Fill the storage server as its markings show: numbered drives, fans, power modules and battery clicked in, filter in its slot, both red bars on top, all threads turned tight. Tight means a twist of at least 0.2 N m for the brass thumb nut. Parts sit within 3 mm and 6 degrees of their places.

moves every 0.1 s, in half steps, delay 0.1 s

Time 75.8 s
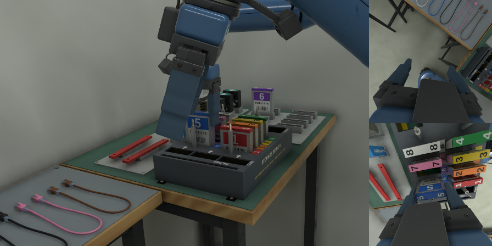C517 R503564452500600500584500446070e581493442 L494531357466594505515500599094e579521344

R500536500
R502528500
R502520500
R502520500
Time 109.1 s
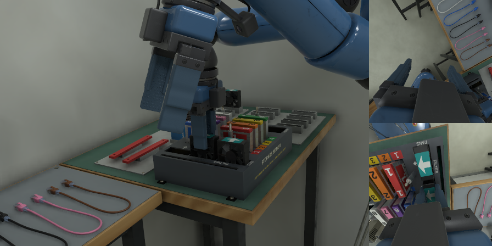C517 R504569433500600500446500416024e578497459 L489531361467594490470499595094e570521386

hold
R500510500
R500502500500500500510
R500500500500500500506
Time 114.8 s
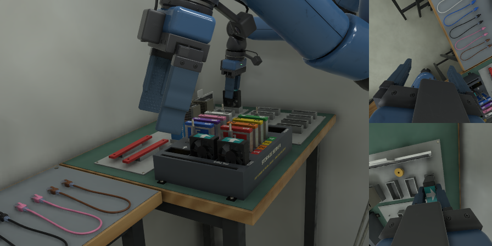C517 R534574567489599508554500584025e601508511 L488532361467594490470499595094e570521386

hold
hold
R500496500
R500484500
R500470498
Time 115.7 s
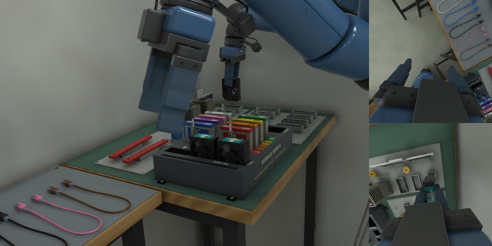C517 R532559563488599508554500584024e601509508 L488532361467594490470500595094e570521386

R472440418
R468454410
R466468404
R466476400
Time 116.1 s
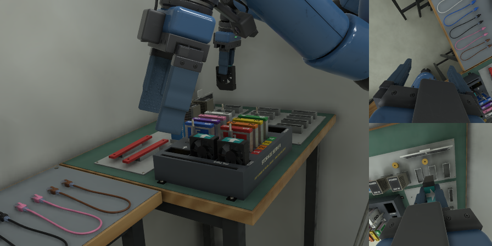C517 R526548544489599508554499584024e599511501 L488532361467594490470500595094e570521386

R466480400
R464484402
R464484400
R464484400
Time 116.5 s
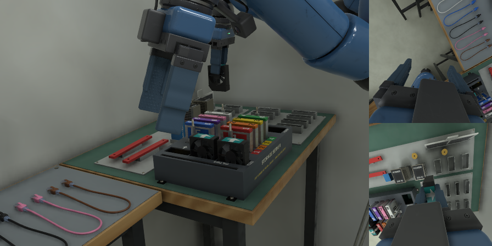C517 R518544522489599508554499584024e597511493 L488532361467594490470500595094e570521386

R464484400
R464484402
R466482402
R466484400
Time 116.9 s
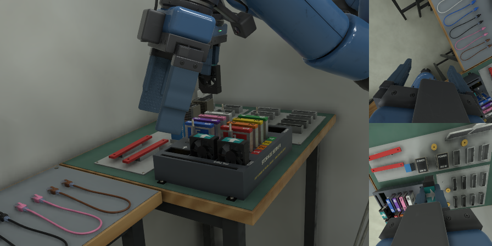C517 R510541500489599508554499584024e591509485 L488532361467594490470500595094e570521386

R464484400
R466484400
R466482402
R466482402
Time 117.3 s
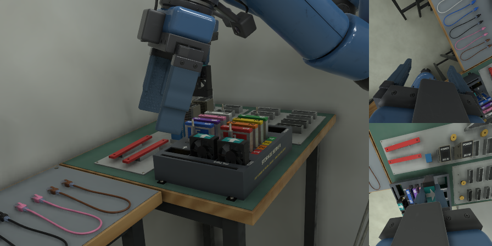C517 R502538478489599508554499584024e585505477 L488532361467594490470500595094e570521386

R464482400
R464484400
R466492400
R466504404
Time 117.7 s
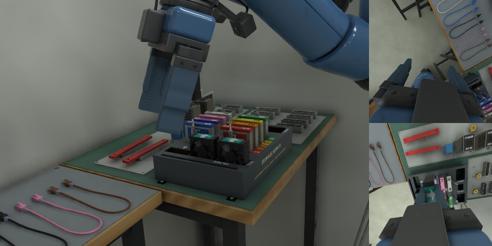C517 R495535455489599508554499584024e576498467 L488532361467594490470500595094e570521386

R472536422
R480568446
R490586472
R498586492
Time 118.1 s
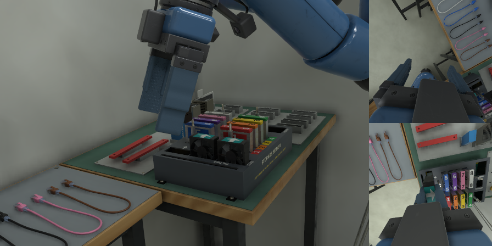C517 R490548442489599508554499584024e573493460 L488532361467594490470499595094e570521386

R502566504
R502542504
R500520502500500502500
hold
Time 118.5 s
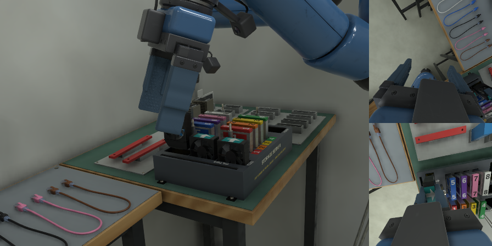C517 R490558442488599508554500584024e573493460 L488532361467594490470500595094e570521386

hold
hold
R502504502
R502510504498500498500
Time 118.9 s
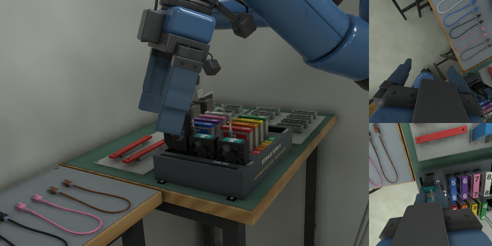C517 R490558442488599508554500584024e573493460 L488532361467594490470499595094e570521386

R502514502
R502514500
R502520500
R500526500
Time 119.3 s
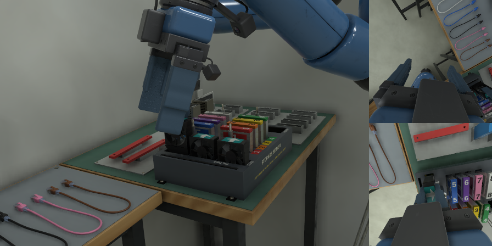C517 R490562443489599507554500584024e573493461 L488532361467594490470499595094e570521386

R502534500
R502538500
R502538500
R502540502
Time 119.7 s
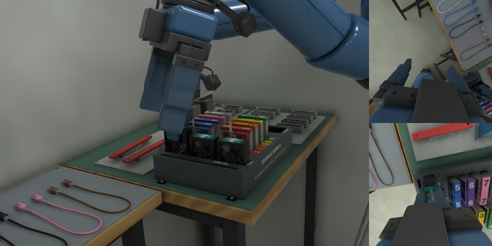C517 R490566442488599508554500584024e570490460 L489531361467594490470499595094e570521386

R502542502
hold
hold
hold
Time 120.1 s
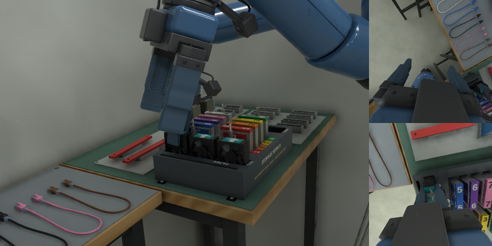C517 R490569442489599507554500584024e570489460 L488532361467594490470499595094e570521386

R502510502
R502502502500500500510
R502500500500500500506
hold
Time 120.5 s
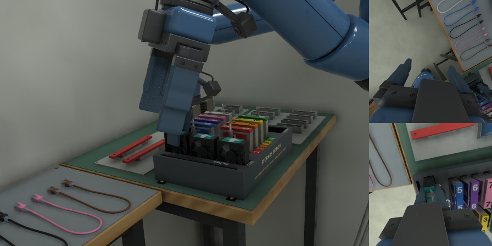C517 R490569442489599507554500584024e571491460 L488532361468594490470499595094e570522386

hold
hold
hold
R504498502
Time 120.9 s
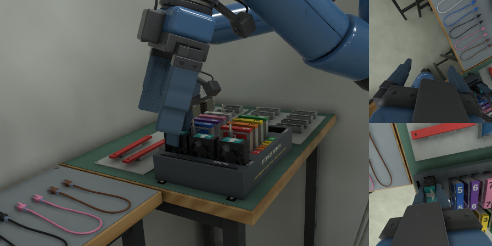C517 R490569442489599507554500584030e571491460 L488532361467594490470499595094e570521386

R502486502
R502468502
R504440504
R504422510498506500538
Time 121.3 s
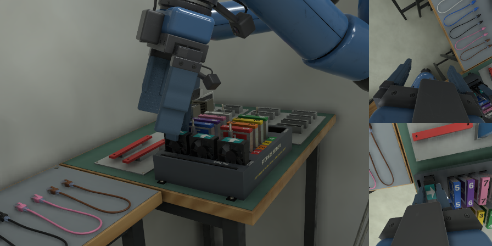C517 R490561443489599507554500584030e573493461 L488532361468594490470499595094e570521386

R504432536496526500500
R506458566492546500500
R508488590488560500500
R508510602488568500500
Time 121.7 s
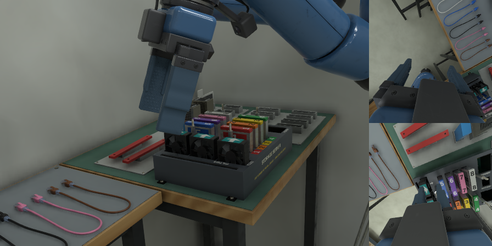C517 R491552456490599504577505563046e576497468 L488532361467594491470499595094e570521386

R510518606488570498500
R512518604488570498500
R512520604488572496500
R510518602490570496500
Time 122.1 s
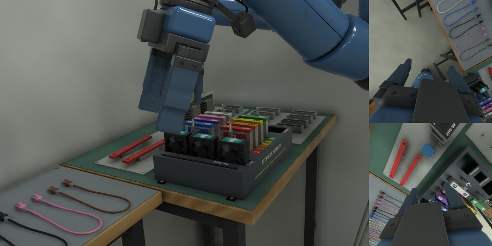C517 R494556479493600500599507513068e578500479 L488532361467594490470499595094e570521386

R510518602490570496500
R510518602492570496500
R508516594492564494500
R508514580494554494500
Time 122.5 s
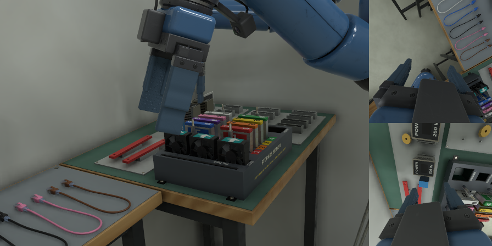C517 R496560501496600495592502462068e577498490 L488532361467594490470499595094e570521386

R506514552496536496500
R504512526498518500500
hold
hold
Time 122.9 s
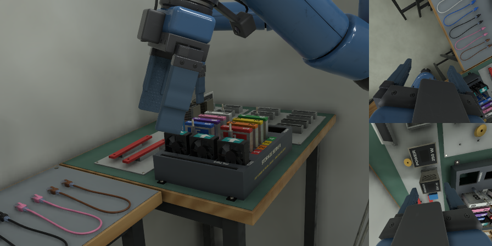C517 R497562509496600494584500446068e576497494 L488532361467594490470500595094e570521386

hold
R500500500
R500502500
R500510500
